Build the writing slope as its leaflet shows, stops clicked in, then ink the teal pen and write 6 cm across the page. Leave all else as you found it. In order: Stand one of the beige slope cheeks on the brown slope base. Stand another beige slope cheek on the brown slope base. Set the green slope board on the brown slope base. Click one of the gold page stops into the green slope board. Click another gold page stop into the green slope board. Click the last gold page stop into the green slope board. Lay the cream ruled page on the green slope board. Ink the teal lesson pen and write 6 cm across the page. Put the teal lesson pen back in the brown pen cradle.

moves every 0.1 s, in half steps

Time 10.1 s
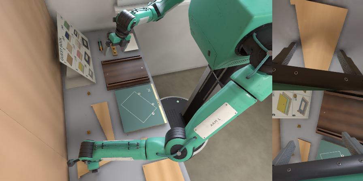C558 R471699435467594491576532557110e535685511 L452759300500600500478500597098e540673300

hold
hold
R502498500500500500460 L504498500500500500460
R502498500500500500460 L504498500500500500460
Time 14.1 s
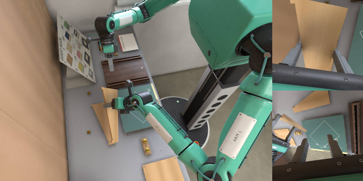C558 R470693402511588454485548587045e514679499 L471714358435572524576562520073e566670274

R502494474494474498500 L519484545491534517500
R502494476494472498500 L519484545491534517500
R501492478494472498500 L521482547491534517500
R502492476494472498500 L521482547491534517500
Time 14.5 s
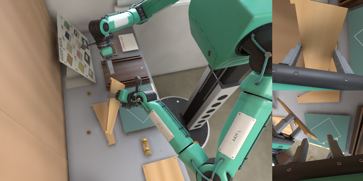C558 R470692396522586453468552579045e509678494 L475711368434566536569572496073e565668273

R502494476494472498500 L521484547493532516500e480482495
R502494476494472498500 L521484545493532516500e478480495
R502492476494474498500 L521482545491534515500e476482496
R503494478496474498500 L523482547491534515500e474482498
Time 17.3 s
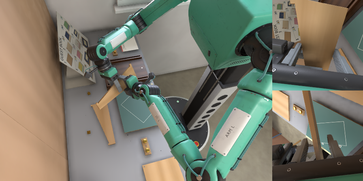C558 R478706378540582459443557559045e507681477 L483705387443557559540582459073e554660272

hold
hold
R502498500500500500460
R502498500500500500460
R502498502500500500466
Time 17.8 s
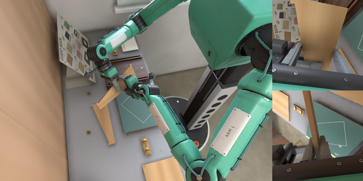C558 R478706378541582459443557559009e507681477 L483705387443558559540582459073e554660272

hold
hold
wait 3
L502498500500500502526
hold
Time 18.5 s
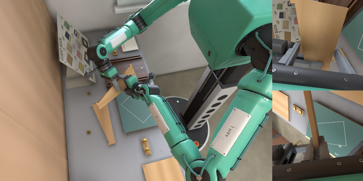C558 R478706378540582459443557559009e507681477 L483705387443557559540582459092e554660272

hold
L502498502
L508492497
L517484487
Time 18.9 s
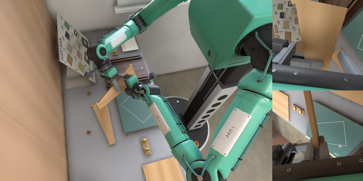C558 R478706378541582459443557559009e507681477 L484704386443557559540582459099e555660271

L528472472
L541458459
R504498502498496502500 L547454447500494496500
R504500506498490504500 L544460435501484490500
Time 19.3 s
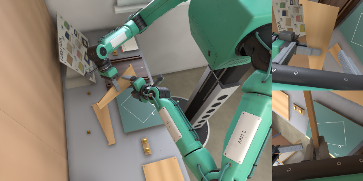C558 R478706378541582460441557557009e507681477 L492696376442558557543581460099e562653263

R507502512498484504500 L534472432501476486500
R509502515496476506500 L520486439501472486500
R509504519495470508500 L509496447501468484500
R509506521495468510500 L503500452501468484500
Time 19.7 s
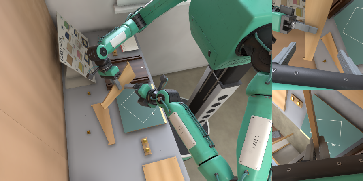C558 R480708382543583465429555544009e505680478 L496693363438565544559576473099e572650257

R512506523495466510500 L503504454501468484500
R514506523495464508500 L503506456503468482500
R512506523495464508500 L503504456501468482500
R512506523495464510500 L503504454501468484500
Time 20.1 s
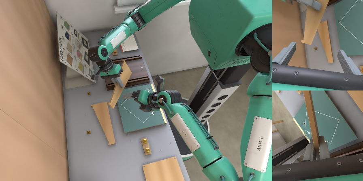C558 R482710386545585473416551521009e504678480 L496694352438572530573567489099e575649255

R512504523493464510500 L503504454501468484500
R512506523493464510500 L503504456501468482500
R510506523495466510500 L503504456501468482500
R510506523495466510500 L503504454501468484500
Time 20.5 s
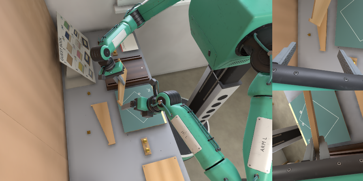C558 R484711391544588481410544496009e503676483 L497696342442580517581557509099e577648254

R512506523495464510500 L505504454501468484500
R510506523495464510500 L505504456501468482500
R510506523495464508500 L505502456501468482500
R510506523495464508500 L505504456501468484500
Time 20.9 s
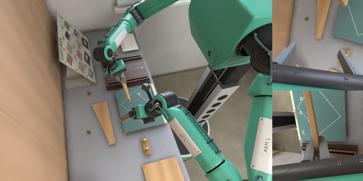C558 R486713395542590489412537469009e502674485 L498697332450587505584546529099e578647253

R509506521495464510500 L505504454499468484500e494488496
R509506521495466510500 L507504455501468482500
R510506523495466510500 L507502459501470484500
R510506523493464510500 L506502464501472486500
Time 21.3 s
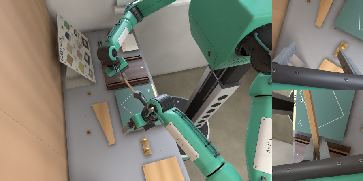C558 R487715400537593496421529446009e501672488 L499698322461592495579536549099e577644253

R509506521493464510500 L504500472499478488500
R507506522495466510500 L503500482499486492500
R507504522495466510500 L503500492500492496500
R507504522495464510500 L504500496
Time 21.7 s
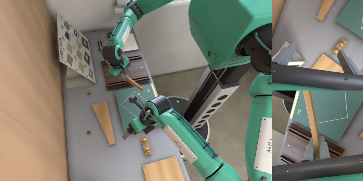C558 R489716404530596501436520426009e500670492 L499698319467594492576532557099e577644252

R509506521495464508500
R509506521495464508500
R509506521495466510500
R507506522493466510500
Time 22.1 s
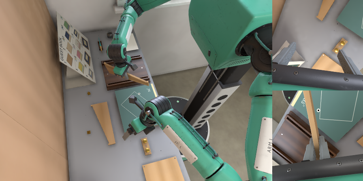C558 R490718408522597504457513411009e500668496 L499698318466594492576532557099e577644252

R507508520493464510500
R507508520495464510500
R509508519495466510500
R509510519495466510500
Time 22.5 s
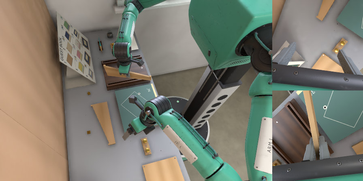C558 R492720412513599504482507402009e501666501 L499698318466594492576532557099e577644252

R509514519495464510500
R509516519493464510500
R507522520493466510500
R507528520495466508500
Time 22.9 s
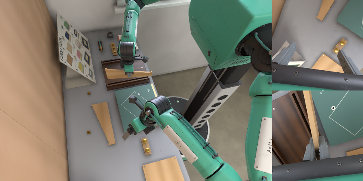C558 R493725416505600502508502400009e502664507 L499698318466594492576532557099e577644252

R507540518495468508500
R507554514494476506500
R507556510498486504500
R504544504
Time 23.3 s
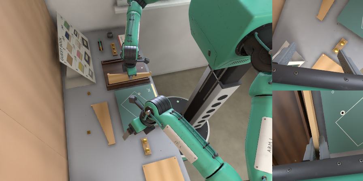C558 R494736419501600501523500403009e505665509 L499698319466594492576532557099e577644252

R502526500498498502500
R502510500
hold
hold
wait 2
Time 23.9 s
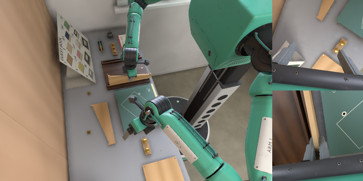C558 R494739418500600500524500403009e506666509 L499698318466594492576532557099e577644252

R491504515498500506500
R480510525499500512500
R478512529497500514500
R482510525497500512500
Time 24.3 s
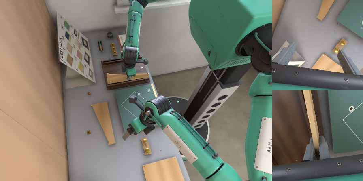C558 R491741422493600499524500403009e507665513 L499698318466594492576532557099e577644252

R491504517
hold
R502498500
hold
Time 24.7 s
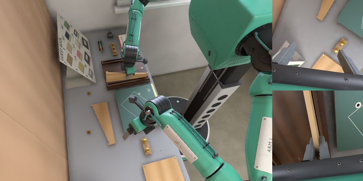C558 R489741424491600498524500403009e508664515 L499698318466594492576532557099e577644252

hold
R502504502
R502508500
R502510500
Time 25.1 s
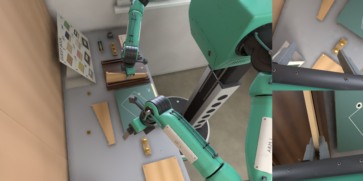C558 R489743424491600498524500403009e508664514 L499698319466594492576532557099e577644252

R502508500
R502508500
R502508500
R504506502
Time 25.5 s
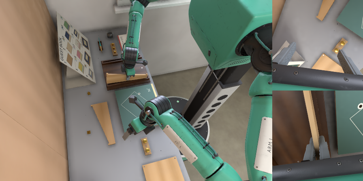C558 R489745424491600498524500403009e509665514 L499698318466594492576532557099e577644252

R506504504
R510502503
R512500503
R512498503
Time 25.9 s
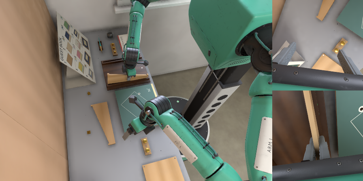C558 R491746425491600498524500403009e509666514 L499698318466594492576532557099e577644252

R512498503
R514498503
R502500500500500500500
hold
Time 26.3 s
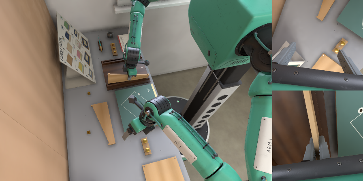C558 R491746425490600498524500403009e510666515 L499698318467594492576532557099e577644252

hold
R502496502
hold
hold
hold
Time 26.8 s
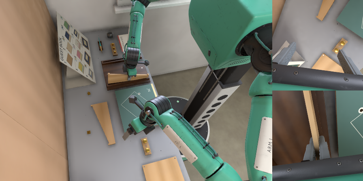C558 R491746425490600498524500403009e510666515 L499698318466594492576532557099e577644252

R502502500500500496500
R500506500502500494500
R500508500502500494500
R500508500502500494500
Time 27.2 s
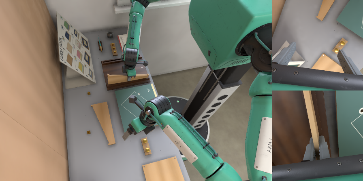C558 R491747425494600499524500403009e509666514 L499698318466594492576532557099e577644252

R502506500502500494500
R502506500502500494500
R500508500
R502508500500500498500
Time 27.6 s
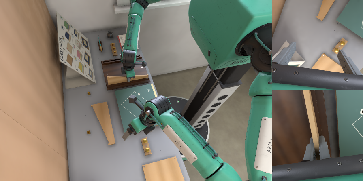C558 R491749425498600500524500403009e508667512 L499698318466594492576532557099e577644252

R502508502
R502508502
R502508500
R502510500
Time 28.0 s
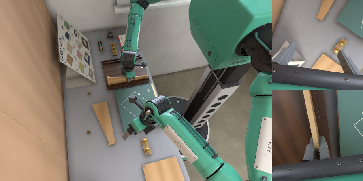C558 R491751425499600500524500403009e509667512 L499698319466594492576532557099e577644252

R502498500
hold
hold
hold
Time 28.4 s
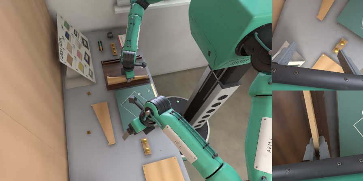C558 R491751425499600500524500403009e509667512 L499698318467594492576532557099e577644252

hold
hold
R500498500500500500531
hold
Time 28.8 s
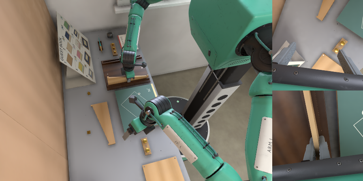C558 R491751425499600500524500403015e509667512 L499698318466594492576532557099e577644252

hold
R502500502
hold
R502490502 L495502508500502498500
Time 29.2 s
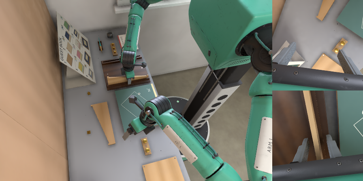C558 R491751425499600500524500403040e509667512 L499698318466594492576532557099e577644252

R502478500 L485510519500504496500
R500464500 L472520532500508494500
R500452502 L461530545501510492500
R500440502 L449536555501512488500
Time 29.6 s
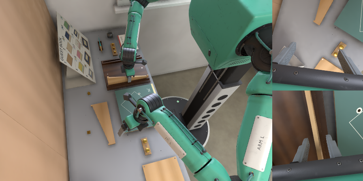C558 R491744424499600500524500403040e508665513 L493703325471595494580528553099e569649257

R502430502 L444538562499514488500
R502424500 L440540566499516486500
R502426500 L442542564501514486500
R502432500 L440542566501514488500
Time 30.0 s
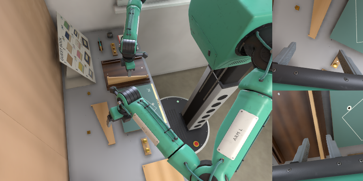C558 R491728425499600499524500403040e505659516 L480712338481598497588519544099e552656270

R502444500 L442542564501516488500
R502458500 L442540564501516488500
R502470500 L440540564501514488500
R502484500 L440542564501514486500
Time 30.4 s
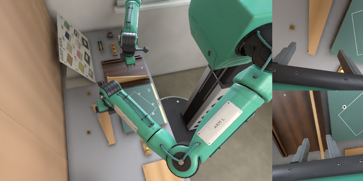C558 R491719425499600500524500403040e503656517 L467721352490600499594509534099e537660287

L442542562501516488500
R502498500 L453544551501512490500
L468550534500508494500
L483546517500504498500
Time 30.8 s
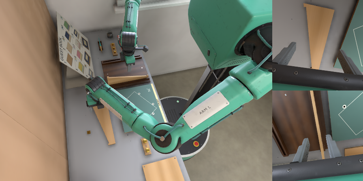C558 R491718425499600500524500403040e503656517 L456732363499600500597501525099e527661304

L494536506500502500500
L500520500
hold
L504500498
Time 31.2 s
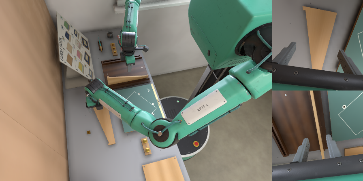C558 R491718425499600500524500403040e503656517 L455737364500600500597501524099e527663307

hold
hold
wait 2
R502498496
hold
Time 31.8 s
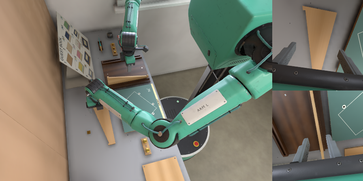C558 R491718424499600500524500403040e503656517 L455737364499600500597501524099e527663307

hold
hold
L504512498e496498504
R504498500 L506530496
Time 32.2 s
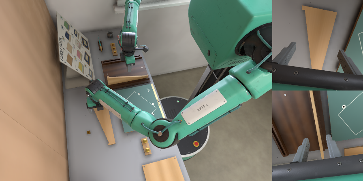C558 R491718424499600500524500403040e503656516 L455739364499600500597501524099e527663307

L506548494
L508560493
L508560493502500500500
L506548496
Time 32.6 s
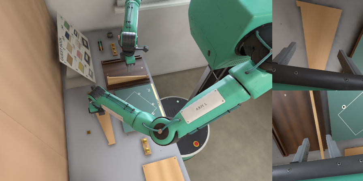C558 R491718424499600500524500403040e503656516 L456752362500600500597500524099e528667311

L504538498500498500500
L504528500
L502514500
hold
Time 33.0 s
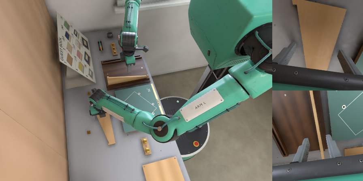C558 R491718424499600500524500403040e503656516 L456757362500600500597500525099e529669314

hold
hold
L502500498
L502504498
L504506500
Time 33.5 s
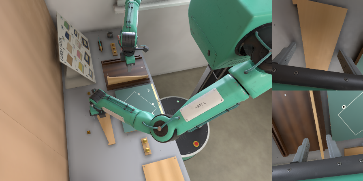C558 R491718424499600500524500403040e503656516 L456758362500600500597500525099e529669314

L504508500
L502508500
L502508500
L502498500
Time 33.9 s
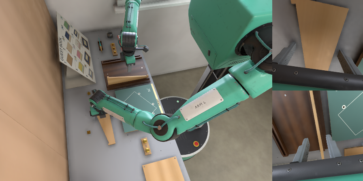C558 R491718424499600500524500403040e503656516 L456759362500600500597500525099e529670315

hold
hold
hold
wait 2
R502498500500500500505 L502498498500500500460
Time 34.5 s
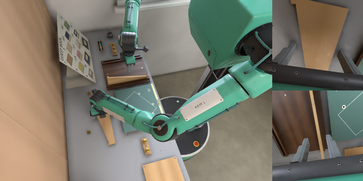C558 R491718424499600500524500403040e503656516 L456759362500600500597500525099e529670315

L502498498500500500460
L502498500500500500460
L504498500500500500460
L502498500500500500490
